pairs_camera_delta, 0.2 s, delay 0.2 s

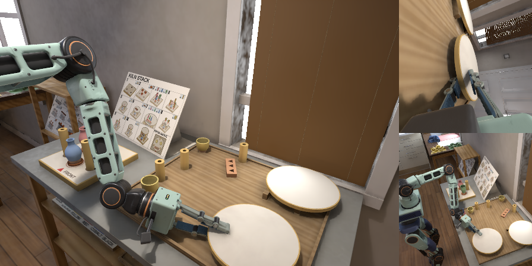R 50 249 638, 94 34 -2, 29 -84 -46, 21. Base. Camera 539, 2 -90 -44

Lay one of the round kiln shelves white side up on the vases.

position x=+1 y=-24 z=-11 rotation rx=-1.5 ry=+2.2 rz=-5.4 grip=-21 | base forward=+0 left=+0 turn_left=+0.0
